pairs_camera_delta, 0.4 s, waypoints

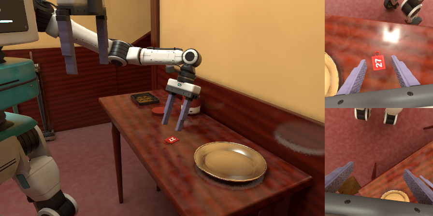R -189 -114 625, 0 93 36, 33 -34 88, 128. L 36 63 911, -29 95 10, -67 -27 69, 64. Camera 448, 0 -93 -36

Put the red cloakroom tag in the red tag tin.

R: position x=+0 y=+0 z=+0 rotation rx=+0.0 ry=+0.0 rz=+0.0 | L: position x=+0 y=+47 z=+12 rotation rx=+0.0 ry=-0.8 rz=-0.8
